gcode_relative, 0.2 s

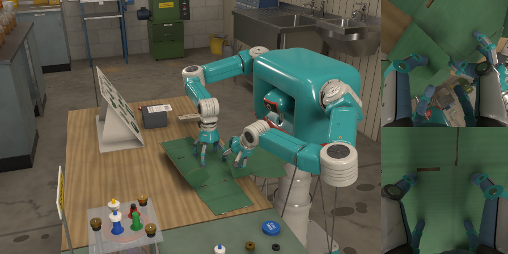R 404 -18 14, 0 0 -100, -71 70 0, 108, tips 0 -61 123, 61 0 123, 0 61 123, -62 0 123. L 350 99 72, 4 -69 -73, 100 5 1, 52, tips 0 32 123, 43 0 123, 0 -33 123, -33 0 123. Base. Camera 899 1221 777, -29 -86 -43, -94 34 -3

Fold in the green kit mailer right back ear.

T1 G91 G1 X0.0 Y0.0 Z0.0 A0.0 B0.0 C0.0 S108.6
T2 G91 G1 X0.7 Y-9.9 Z-16.9 A-0.8 B0.1 C-0.1 S35.1
T2 M100 (thumb) 0.0 -5.1 -1.6
T2 M100 (index) -9.7 0.0 -1.6
T2 M100 (middle) 0.0 7.1 -2.1
T2 M100 (ring) 7.1 0.0 -2.1
